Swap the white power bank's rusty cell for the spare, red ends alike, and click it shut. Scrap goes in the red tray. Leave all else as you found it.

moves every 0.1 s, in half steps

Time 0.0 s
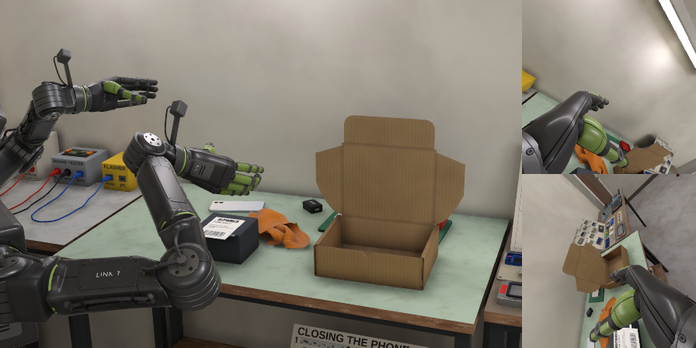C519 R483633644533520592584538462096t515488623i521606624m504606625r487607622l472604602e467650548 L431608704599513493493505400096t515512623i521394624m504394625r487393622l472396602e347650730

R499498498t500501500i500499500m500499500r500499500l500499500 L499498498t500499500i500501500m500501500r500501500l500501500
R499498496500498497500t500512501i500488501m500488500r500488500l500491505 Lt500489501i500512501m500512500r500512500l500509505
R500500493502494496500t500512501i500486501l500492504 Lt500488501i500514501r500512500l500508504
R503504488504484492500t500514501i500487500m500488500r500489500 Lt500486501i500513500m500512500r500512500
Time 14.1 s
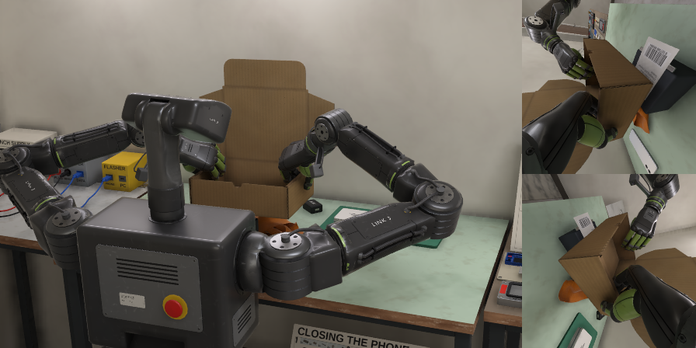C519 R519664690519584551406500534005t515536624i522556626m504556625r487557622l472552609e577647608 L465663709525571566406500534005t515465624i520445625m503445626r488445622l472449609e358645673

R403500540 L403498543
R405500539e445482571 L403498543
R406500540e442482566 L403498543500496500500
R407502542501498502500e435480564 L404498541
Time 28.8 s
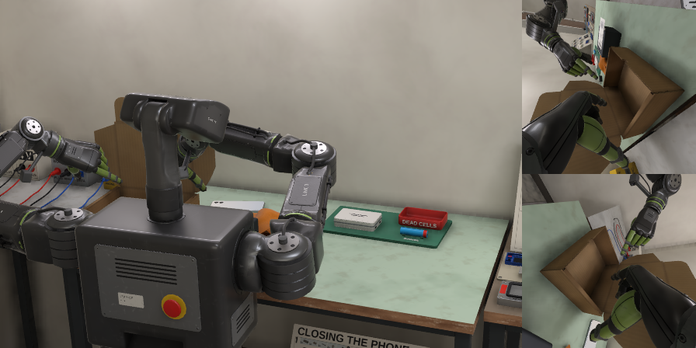C519 R446672718517584551405500532071t515488623i515605624m506544574r490540566l479539560e524638647 L391670737523571567405500532072t515513623i515395624m506457574r490460566l478461560e335656649

R515494487t500510502i500490502 L522492482t500493502i500508502
R533490477i500496501l500501499 L549488465
R555484463500502500500i500495501 L576482448t500493501
R572482453498504501500t500505501i500496501 L596480439497498500500t500497501i500504501r500500499
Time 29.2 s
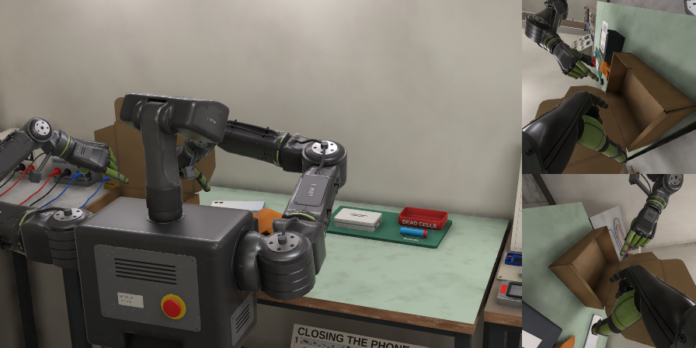C519 R450671715518584552405500532060t515496624i515599625m506544574r490540566l479539560e532637645 L398669732523571567405500532063t515507625i515402626m506457574r490460566l478461560e334656647

R584484452498510504500t500509501i500489502m500500498r500501498l500500498e580492465 L608480435490492497500t500494502i500508502m500500498r500500498l501499498
R587486457496516508500t500501500i500498500m500499500r500501500l501500500e579490459 L611482438484488492500t500501500i499500500m499500500r499500500l501500500
R588490462494524512500t500505500i500496500m500500499r500500499l501500499e576496455 L611486442477482489500t500498500i500503500m500500499r500500499l500500499
R590492465492530516500t500495499i500504499m500500501r500500501l500500501e572502453 L612488444471476487500t500493501i500508500m500500497r500500497l500500498
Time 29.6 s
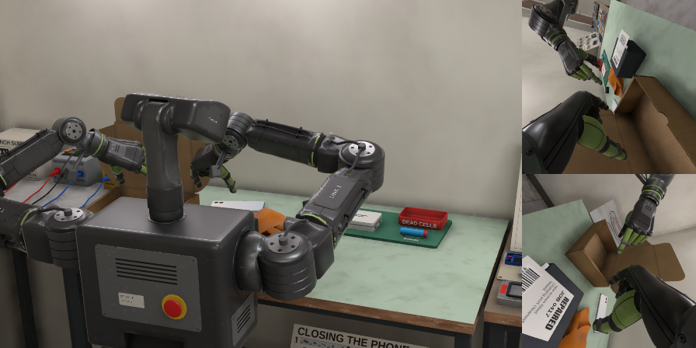C519 R470668704518586547410495543051t515502625i515593626m506543574r490540566l479539559e549636636 L424666717520577561403507523057t515503625i515406626m506457574r490460565l479461559e337655652

R593494468491536519500e570504450 L615488447466472483500t500489502i501512501e539478551
R594496470491540521500 L614490450463470482500t500504499i500496499m500500502r500500502l500500501
R595496471491542521500 L614490450461468484500t500507498i500489499r500500502
R597498475491544521500 L616492452461468484500i500489498r500500502
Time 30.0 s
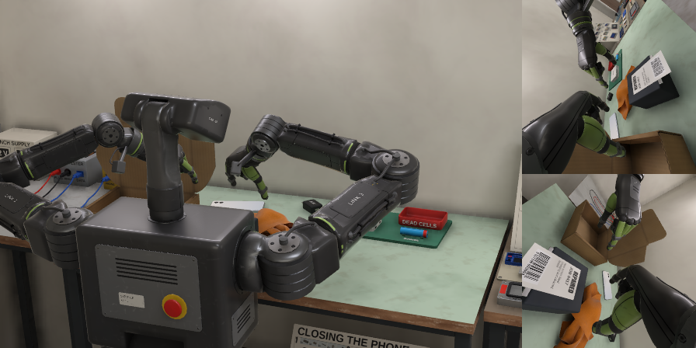C519 R488668698517591538425487565056t515498624i515595626m506544574r490540566l478539559e564638624 L445665707518587546402520501050t515499626i515411627m506457573r490460564l478461558e348650665

R596500476491542521500 L614494453463468482500r500500501
R597502477490542520500e546508440 L615494455463468482500e584466558
R598502482490542520500 L618496465463468482500e596464555
R598502486491542521500 L619502477461468484500
